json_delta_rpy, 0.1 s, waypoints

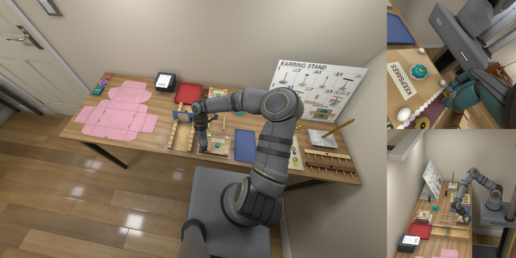R 295 168 40, 0 0 -100, -97 -23 0, 13, tips 12 26 104, 18 52 105, 3 50 105. Base. Head 9 60. Camera 6 170 708, 50 8 -86, 16 -99 0

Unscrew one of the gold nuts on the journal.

{"arm": {"position": {"x": -0.6, "y": 0.2, "z": 0.2}, "rotation": {"roll": -0.1, "pitch": 0.0, "yaw": 12.9}, "grip": 0.00, "thumb": {"thumb_x": 1.5, "thumb_y": 19.1, "thumb_z": -7.0}, "index": {"index_x": -1.2, "index_y": -13.8, "index_z": -5.1}, "middle": {"middle_x": 0.5, "middle_y": -5.9, "middle_z": -2.4}}, "base": {"forward": 0.3, "left": 0.6, "turn_left": 0.0}, "head": {"pan": -0.2, "tilt": -0.1}}
